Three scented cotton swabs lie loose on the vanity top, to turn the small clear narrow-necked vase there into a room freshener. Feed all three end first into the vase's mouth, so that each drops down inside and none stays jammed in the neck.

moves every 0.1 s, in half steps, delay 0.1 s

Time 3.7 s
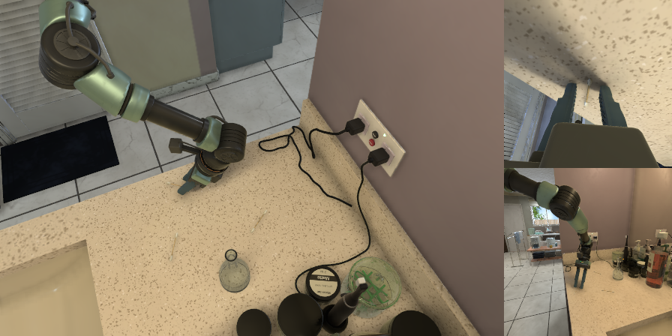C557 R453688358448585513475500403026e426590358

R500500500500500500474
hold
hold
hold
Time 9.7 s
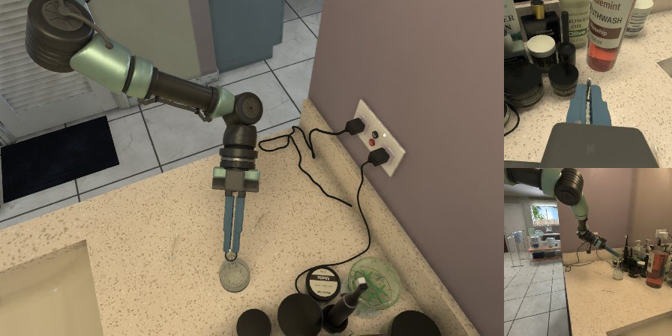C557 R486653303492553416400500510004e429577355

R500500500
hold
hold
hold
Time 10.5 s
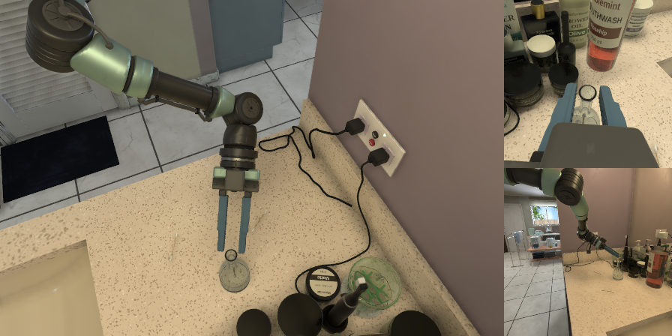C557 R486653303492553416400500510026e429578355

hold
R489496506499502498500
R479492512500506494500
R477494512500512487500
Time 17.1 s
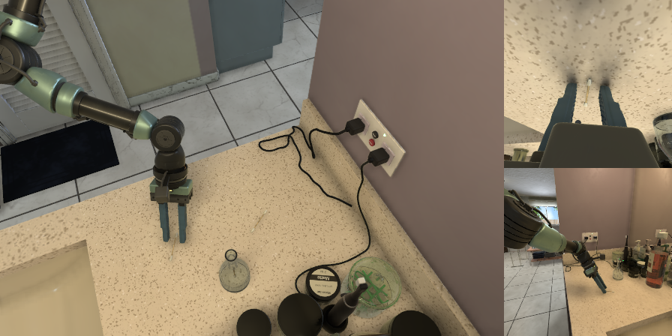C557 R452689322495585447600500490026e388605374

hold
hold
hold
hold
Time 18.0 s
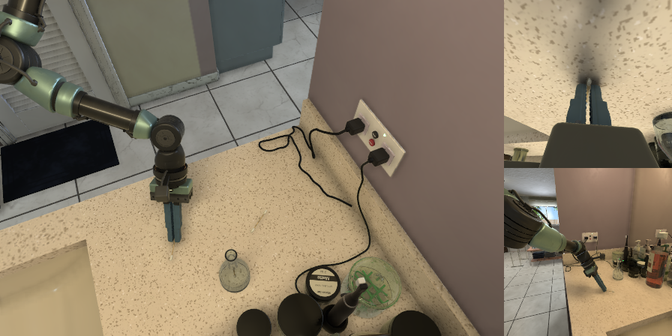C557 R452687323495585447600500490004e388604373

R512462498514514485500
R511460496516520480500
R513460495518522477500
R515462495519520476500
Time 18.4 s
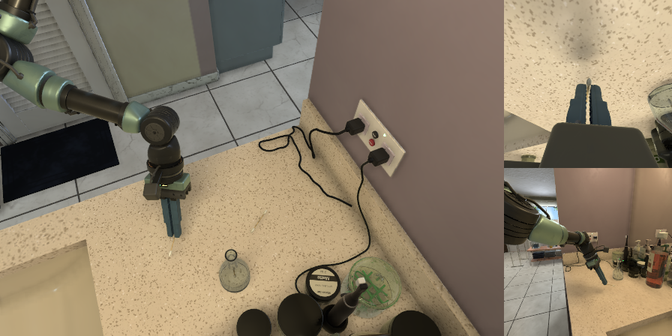C557 R453680322498589454598493482004e385602373

R517462494519520476500
R516462492518520479500
R516464492518520479500
R518464492519522476500
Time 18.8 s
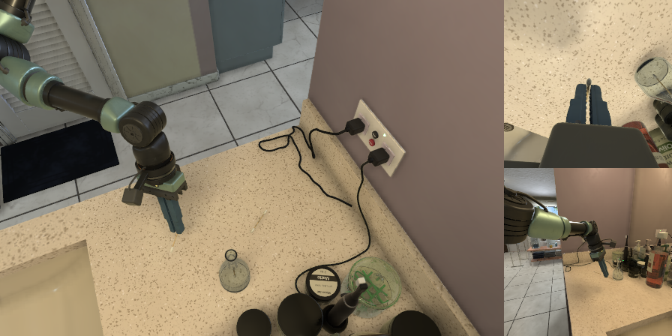C557 R457670321510594468590478463004e384601373

R518464490519522476500
R518464490518520477500
R520466489518520477500
R519466487519522476500
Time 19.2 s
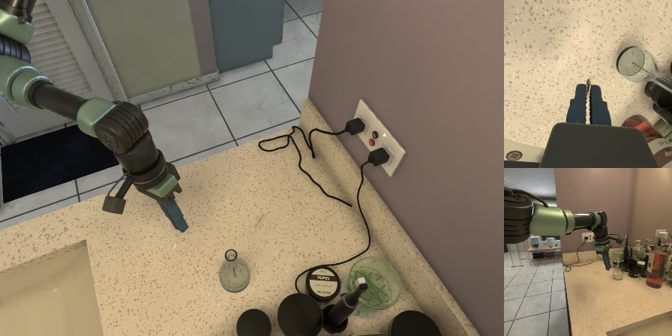C557 R461662319522595479578470445004e384601373

R519466487519522476500
R519468487518520477500
R519470487518520477500
R519470487519520476500
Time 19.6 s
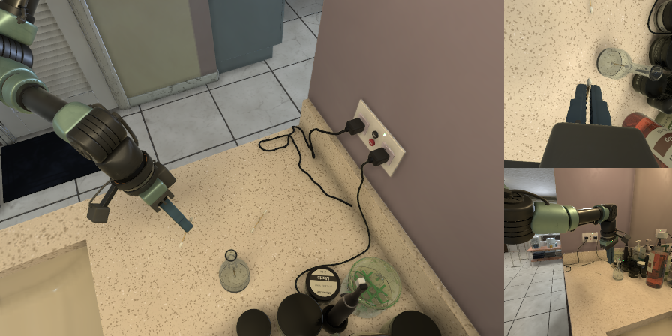C557 R465654316537592488562466429004e385602373

R519470487520520478500
R518472485518522479500
R520474485518522477500
R520476485519520476500
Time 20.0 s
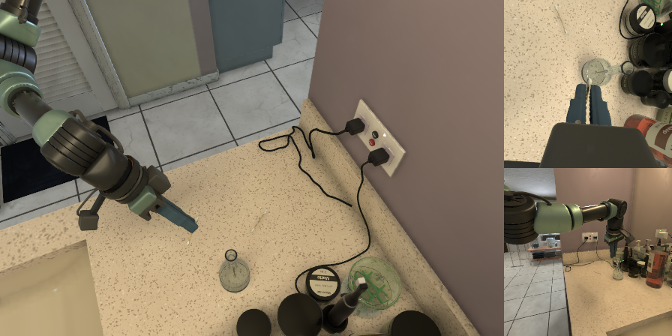C557 R470648313551586494543469415004e387602372

R518476485519520476500
R518478485518522477500
R520480485518522477500
R520482485518520477500
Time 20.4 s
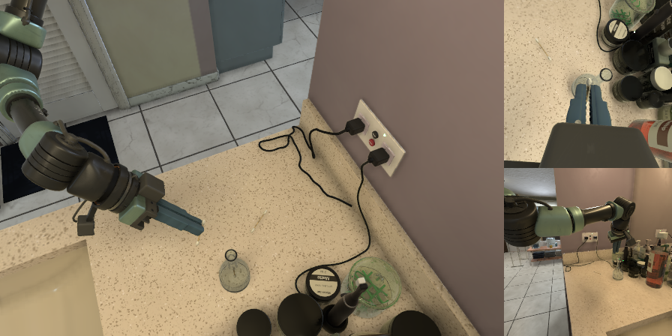C557 R474642309565576497523476406004e389604372

R521484487519520476500
R522488484519522476500
R522490484518522479500
R523494486516520480500
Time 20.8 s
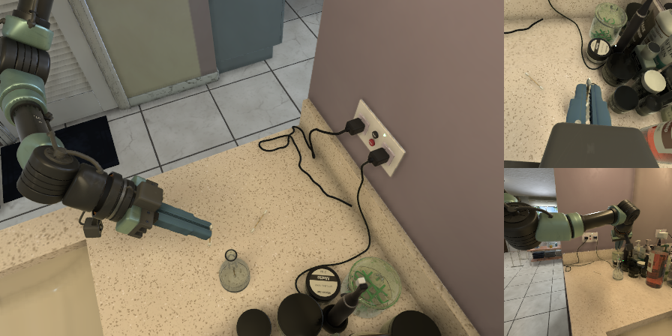C557 R478639306576565496507486401004e392607374

R523500488515516482500
R525506487509510489500
R526510491504506494500
R515508495
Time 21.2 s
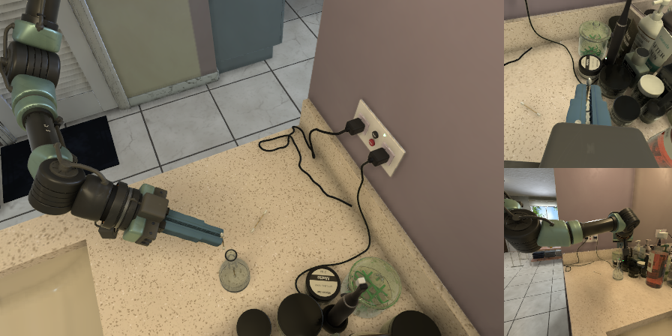C557 R484639303584554492492499400004e395610374

R504504499
R500500500500500500500
hold
hold
R500508500
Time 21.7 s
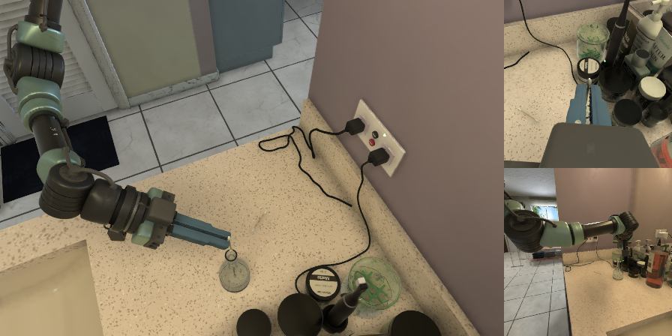C557 R486640302584553492490500400004e397610374

R500520500
R502528499
R501534497
R499536498
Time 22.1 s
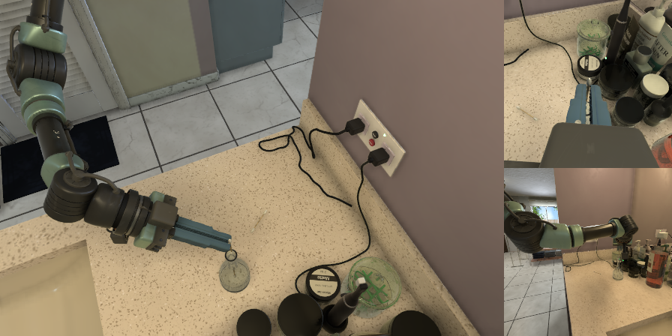C557 R486643302584553492490500400004e398611374

R500534500
R500532500
R501540502
R503540501
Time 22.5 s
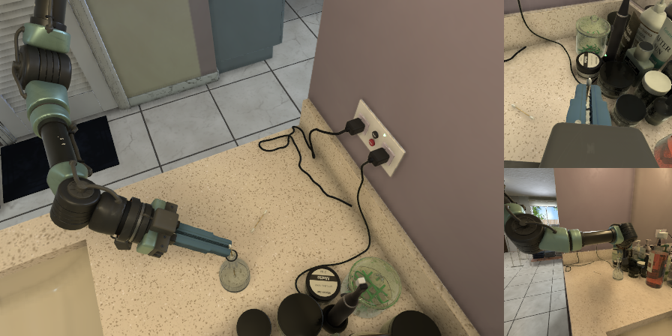C557 R486647302586551491490499400004e399612375

R505532502503500508521
hold
hold
hold
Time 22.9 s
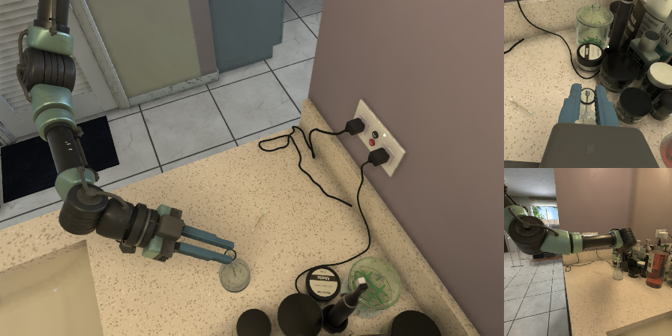C557 R486653302584553492490500400022e400613375

hold
hold
hold
R505494513499498503500
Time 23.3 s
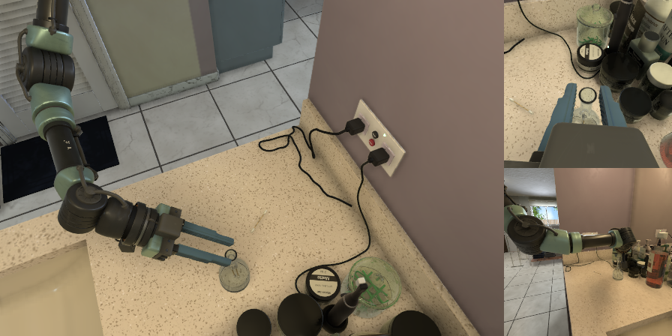C557 R486653302584553491490500401026e400613375

R510492524498496505500
R512494528494492513500
R512498528490488520500
R512500528488486525500
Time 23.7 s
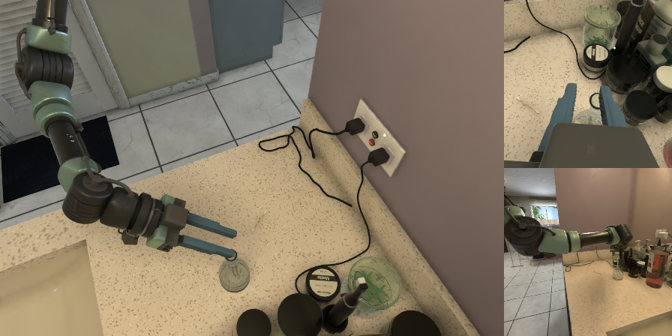C557 R488651306582557493494497400026e399613376

R512502528486484528500
R512504528486482528500
R511506526487482530500
R511508526485482530500
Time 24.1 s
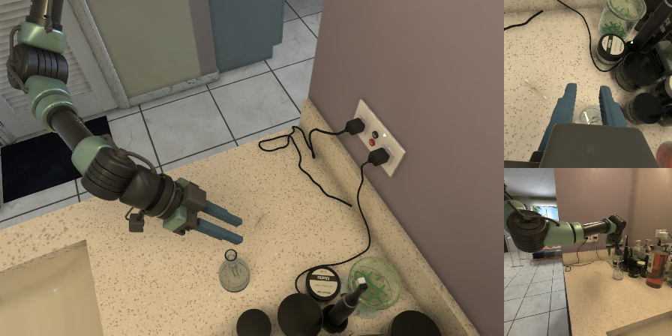C557 R490652312569572495507487401026e398609373

R511510526484482529500
R511512526486484528500
R511514526487484530500
R510514524487482530500
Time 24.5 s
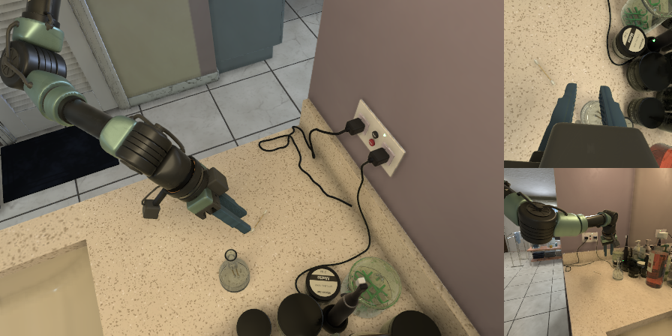C557 R493654318551586494524479405026e401604368

R510516524484482529500
R510516524484484529500
R510516522487484530500
R510518522487482530500
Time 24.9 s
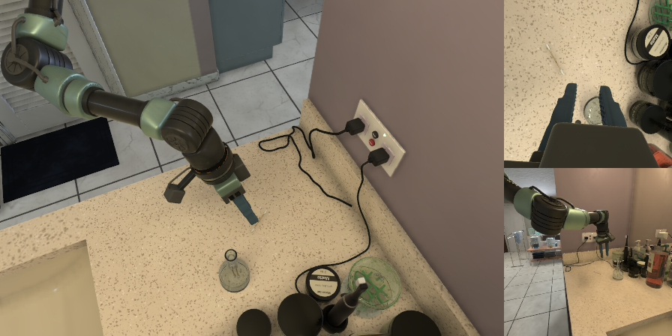C557 R495657323531594489541476412026e407599363

R510520522486482528500
R507520521484484529500
R506520519484484529500
R508520518487482530500
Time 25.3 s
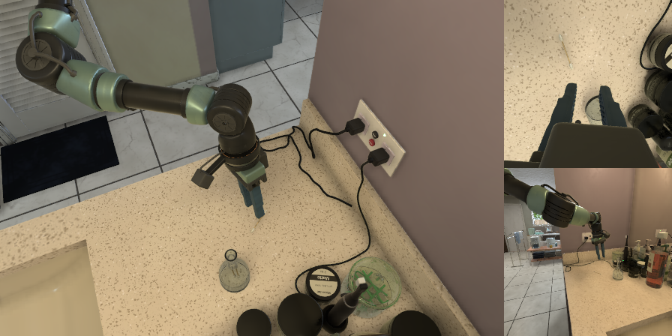C557 R497662328511598482558479421026e418595360

R509522520487482530500
R508522518484484529500
R506524517484484529500
R506524517486484528500
